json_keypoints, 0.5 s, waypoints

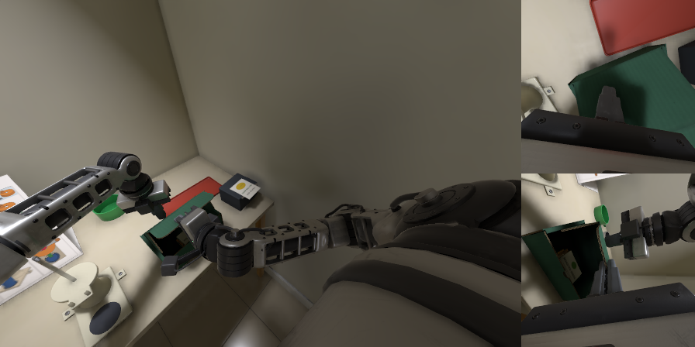R 441 -56 197, 91 25 -34, 33 9 94, 2. L 558 -16 133, 9 -9 -99, -32 -95 6, 0. Base. Head -38 40. Camera 107 -52 578, 60 -47 -64, -61 -79 0
{"right": {"points": [332.4, -86.0, 237.4, 437.4, -56.6, 186.2, 444.7, -54.6, 207.0]}, "left": {"points": [547.5, -5.8, 252.3, 554.7, -25.9, 133.8, 561.2, -7.0, 132.7]}, "base": [0.0, 0.0, 0.000], "head": [-0.662, 0.698]}

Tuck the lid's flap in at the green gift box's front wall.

{"right": {"points": [323.7, -88.2, 172.4, 439.8, -57.0, 162.8, 439.3, -57.1, 186.6]}, "left": {"points": [547.2, -5.7, 251.2, 553.5, -27.3, 132.7, 561.2, -4.9, 131.4]}, "base": [-0.1, 0.0, -0.001], "head": [-0.653, 0.704]}
